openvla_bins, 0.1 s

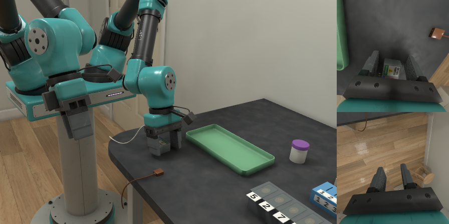R -182 40 652, 24 96 14, 50 0 -87, 38. L -8 99 908, 10 97 22, -79 21 -58, 64. Camera 478, 4 -91 -40

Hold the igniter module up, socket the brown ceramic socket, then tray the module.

128 128 128 128 128 128 102 128 128 128 128 128 128 174
